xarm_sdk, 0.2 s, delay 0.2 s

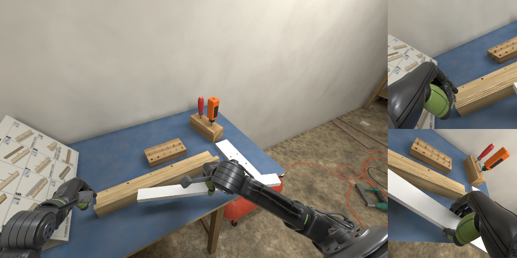R 405 -256 892, 1 -1 -100, 95 -33 2, 33, tips 14 22 124, 21 69 125, 4 70 125, -12 69 121, -28 65 109. L 528 102 919, 23 -31 -92, -97 -1 -24, 0, tips 21 -44 80, 17 -48 125, 6 -44 75, -10 -40 66, -22 -38 59. Base. Camera 99 -40 1448, 69 -35 -63, -45 -89 0
right.set_servo_cartesian([405.1, -255.7, 891.7, 179.1, 0.0, 71.0])
right.set_gripper_position(290)
right.move_thumb(14.4, 21.8, 124.0)
right.move_index(20.9, 69.5, 125.3)
right.move_middle(4.4, 69.6, 125.1)
right.move_ring(-12.3, 69.5, 121.4)
right.move_little(-28.1, 65.2, 109.1)
left.set_servo_cartesian([527.9, 101.8, 919.0, -165.7, -17.9, -93.9])
left.set_gripper_position(0)
left.move_thumb(20.6, -44.1, 80.5)
left.move_index(17.1, -48.4, 124.6)
left.move_middle(6.1, -43.6, 74.7)
left.move_ring(-9.8, -40.2, 66.4)
left.move_little(-22.3, -38.5, 59.4)
base.move(0.0, 0.0, 0.0)

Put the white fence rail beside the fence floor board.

right.set_servo_cartesian([407.9, -162.1, 874.6, 179.1, -0.2, 86.3])
right.set_gripper_position(155)
right.move_thumb(20.0, 78.6, 91.1)
right.move_index(19.4, 34.9, 110.2)
right.move_middle(4.9, 51.5, 117.9)
right.move_ring(-11.5, 59.7, 118.4)
right.move_little(-28.0, 65.1, 109.1)
left.set_servo_cartesian([527.9, 102.3, 918.9, -165.7, -17.9, -93.8])
left.move_thumb(20.5, -44.2, 80.5)
left.move_index(17.0, -48.3, 124.6)
left.move_middle(6.1, -43.0, 74.9)
left.move_ring(-9.9, -40.3, 66.7)
left.move_little(-21.8, -38.4, 60.1)
base.move(0.1, 0.0, 0.0)
